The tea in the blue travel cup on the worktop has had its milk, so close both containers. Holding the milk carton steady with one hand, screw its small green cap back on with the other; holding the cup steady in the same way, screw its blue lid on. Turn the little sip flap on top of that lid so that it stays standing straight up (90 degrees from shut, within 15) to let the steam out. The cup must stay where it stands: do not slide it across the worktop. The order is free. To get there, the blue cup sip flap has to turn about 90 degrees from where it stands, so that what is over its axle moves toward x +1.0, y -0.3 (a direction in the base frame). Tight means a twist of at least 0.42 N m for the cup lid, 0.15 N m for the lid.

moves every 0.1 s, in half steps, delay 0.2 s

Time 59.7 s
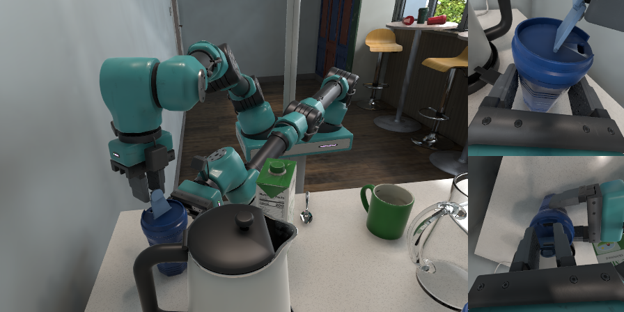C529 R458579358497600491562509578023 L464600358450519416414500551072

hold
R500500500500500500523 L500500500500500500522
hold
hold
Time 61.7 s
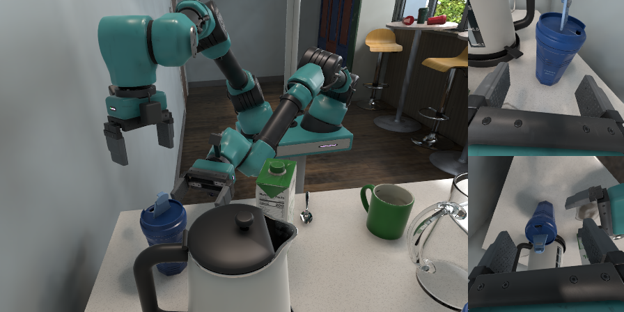C529 R452565376497599489562510578093 L474596374465519408407500536094

hold
hold
hold
hold
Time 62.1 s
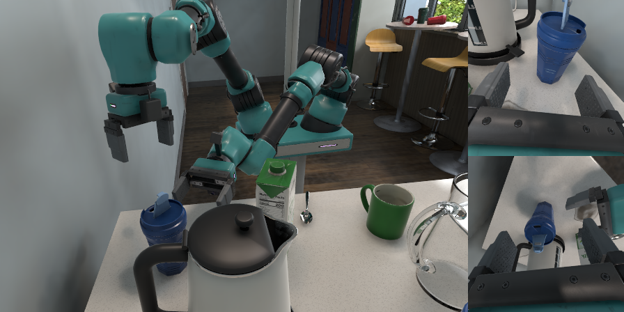C529 R452565376497599490562510578093 L475596374465519408407500536094

hold
hold
hold
hold
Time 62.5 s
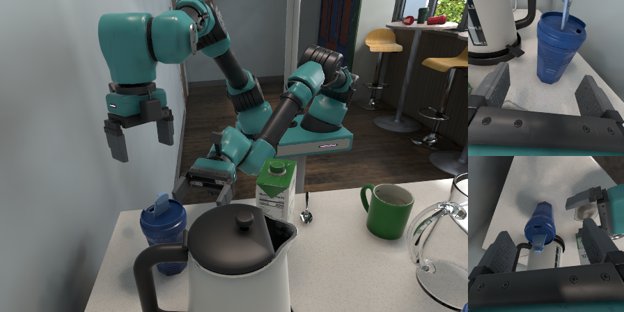C529 R452565376497599490562510578093 L475596374465519408407500536094

hold
hold
hold
hold
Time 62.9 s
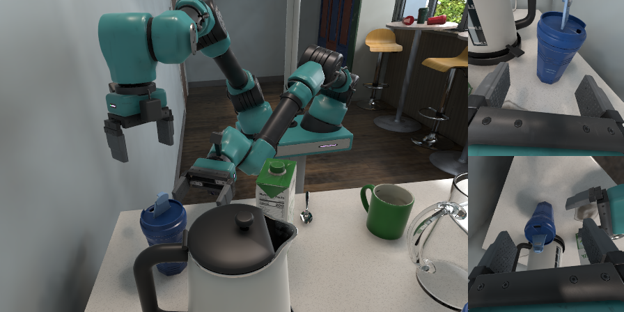C529 R452565376497599490562510578093 L475596374465519408407500536094

done
